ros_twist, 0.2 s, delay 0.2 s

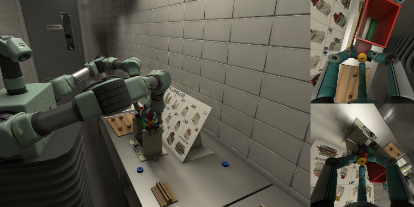R 541 57 199, -10 34 -93, -39 85 35, 28, tips 0 -22 146, 19 11 146, -19 11 146. L 501 209 200, 9 -35 -93, -46 -85 27, 29, tips 0 22 146, 19 -11 146, -20 -11 146. Base. Camera 428 -771 618, 14 92 -37, 99 -16 -2

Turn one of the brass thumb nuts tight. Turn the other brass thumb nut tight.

right_twist: {linear: {x: 0.000, y: 0.002, z: 0.001}, angular: {x: 0.22, y: -0.73, z: 2.01}}
right_gripper: {position: 0.031}
right_thumb: {thumb_x: 0.000, thumb_y: -0.005, thumb_z: 0.003}
right_index: {index_x: 0.005, index_y: 0.005, index_z: 0.005}
right_middle: {middle_x: -0.005, middle_y: 0.004, middle_z: 0.005}
left_twist: {linear: {x: -0.001, y: 0.002, z: 0.002}, angular: {x: -0.18, y: 0.74, z: 2.01}}
left_gripper: {position: 0.030}
left_thumb: {thumb_x: 0.000, thumb_y: 0.000, thumb_z: 0.000}
left_index: {index_x: 0.000, index_y: 0.000, index_z: 0.000}
left_middle: {middle_x: 0.000, middle_y: 0.000, middle_z: 0.000}
cmd_vel: {linear: {x: 0.000, y: 0.000}, angular: {z: 0.00}}
